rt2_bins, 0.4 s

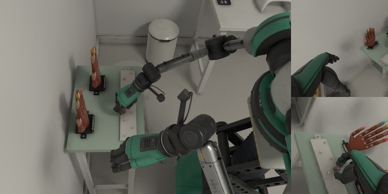R 546 -142 35, 12 -12 -98, 78 63 2, 22, tips 15 29 124, 24 67 125, 6 66 125, -10 40 66, -21 39 59. L 477 218 375, 0 0 -100, -100 0 0, 96, tips 15 12 123, 21 -106 124, 4 -106 125, -13 -107 122, -28 -104 102. Base. Camera 494 484 1023, -3 -58 -82, -100 -5 7

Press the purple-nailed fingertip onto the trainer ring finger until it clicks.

0 128 128 126 128 128 128 221 128 133 128 128 124 128 128 123 128 128 128 128 128 128 128 128 128 128 128 128 128 0 128 128 128 128 128 128 128 128 128 128 128 128 128 128 128 128 128 128
